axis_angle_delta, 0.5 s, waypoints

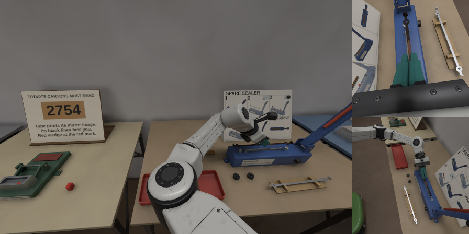R 836 -266 136, -7 -76 -64, -100 9 0, 6. Base. Camera 530 180 510, 83 -14 -54, -17 -99 0

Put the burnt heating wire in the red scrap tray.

position: -3.9 18.7 -0.3; rotation: -0.01 0.00 1.00 3.8; gripper: 0.0
base: 0.0 0.0 0.0
